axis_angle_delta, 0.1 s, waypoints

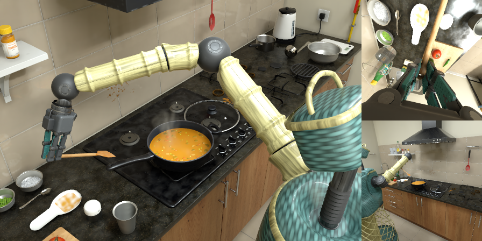R 890 -95 311, 14 43 -89, -95 31 1, 15. Base. Camera 162 608 1098, 29 -76 -58, -94 -35 -1

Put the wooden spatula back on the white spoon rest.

position: 3.5 4.9 -2.9; rotation: -0.97 0.22 -0.07 7.0; gripper: 0.0
base: 0.0 0.0 0.0
